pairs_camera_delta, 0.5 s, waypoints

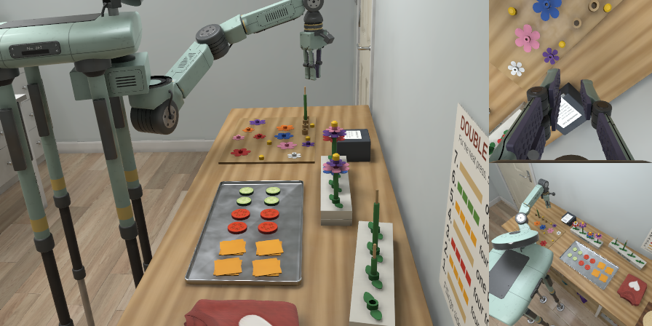R 245 -315 1736, 7 92 40, 78 -30 55, 23. Base. Camera 1479, -7 -91 -40

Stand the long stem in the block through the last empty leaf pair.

position x=+0 y=+0 z=+0 rotation rx=+0.1 ry=+0.0 rz=+0.1 | base forward=-3 left=+30 turn_left=+6.2
